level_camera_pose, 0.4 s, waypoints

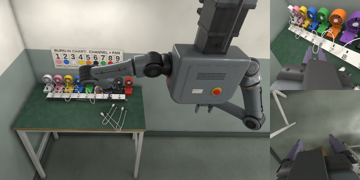R 589 1007 1022, 0 100 0, 100 0 7, 94. L -225 967 1158, -61 64 47, 79 44 44, 22. Base. Camera 1133, 4 63 77, 100 -7 0
R647752505500600500600500507094 L444742539439564547579544544022 B500500500

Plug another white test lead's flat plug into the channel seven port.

L445742533444560558576565506022
